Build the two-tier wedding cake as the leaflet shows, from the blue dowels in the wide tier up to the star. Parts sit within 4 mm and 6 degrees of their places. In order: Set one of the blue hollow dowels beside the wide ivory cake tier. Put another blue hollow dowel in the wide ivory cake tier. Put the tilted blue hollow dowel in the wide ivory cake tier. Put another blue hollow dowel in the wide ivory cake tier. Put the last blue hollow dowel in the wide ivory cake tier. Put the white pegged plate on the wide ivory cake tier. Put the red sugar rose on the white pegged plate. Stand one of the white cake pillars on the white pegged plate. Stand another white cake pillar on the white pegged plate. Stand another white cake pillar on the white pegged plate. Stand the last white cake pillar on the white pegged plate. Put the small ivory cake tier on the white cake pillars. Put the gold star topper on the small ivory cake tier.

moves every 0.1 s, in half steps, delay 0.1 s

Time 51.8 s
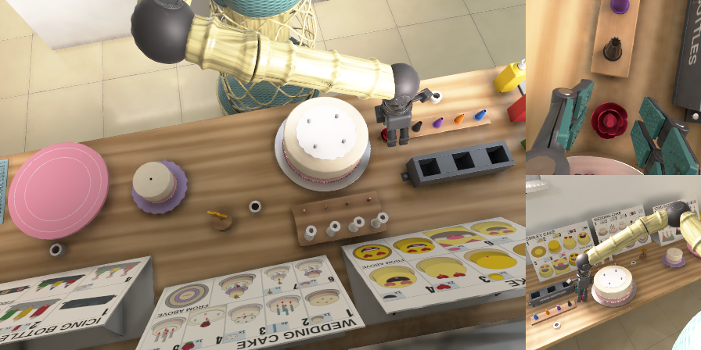C570 R583718357528596501504500400056e454620361

R501514501
hold
R500498500
R500500500500500500460
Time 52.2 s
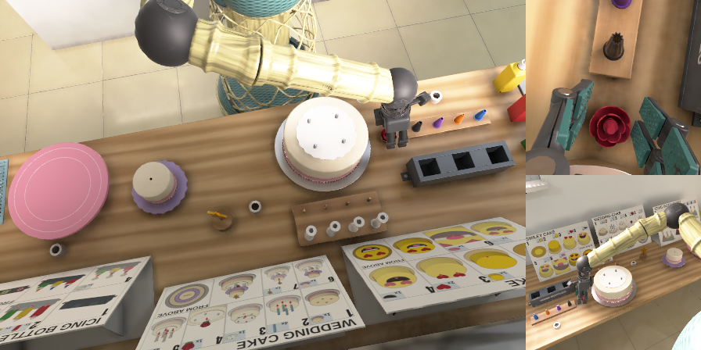C570 R584720357528596501504500400056e455622360

R500500500500500500460
R500500500500500500460
R500500500500500500490
R501500501500500500490
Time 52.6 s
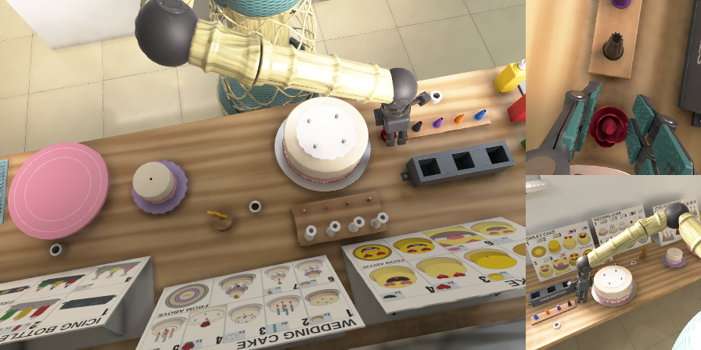C570 R584721357528596501504500400039e455622360

R501500501500500500490
R500500500500500500490
hold
hold
